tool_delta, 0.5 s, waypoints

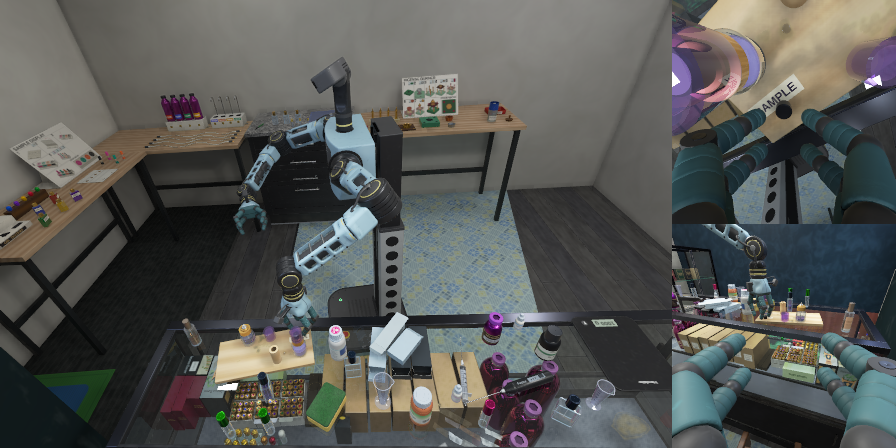R -385 743 1037, 27 10 -96, -96 -2 -27, 67, tips 19 -42 131, 19 41 131, -19 41 131, -19 -41 131. L -180 846 650, 0 100 0, -87 0 50, 31, tips 19 23 131, 19 -24 131, -19 -24 131, -19 24 131. Base. Camera 1786, -5 59 81, 100 8 0

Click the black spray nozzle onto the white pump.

R500500500500500500499t500501500i500499500m500500500r500500500 L501500511500500500494t500498500i500503500m500503500r500497500 B500500500
